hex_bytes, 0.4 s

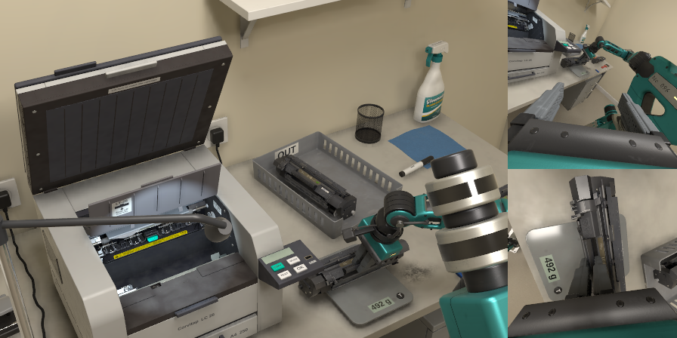R 246 1056 1101, -25 94 22, -46 -32 83, 11. L -12 848 566, 52 21 83, 84 -31 -45, 94. Camera 1146, 0 58 81, 100 0 0

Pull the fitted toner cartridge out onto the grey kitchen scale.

80B8077E27D280C7FBFFF800800800800800800000
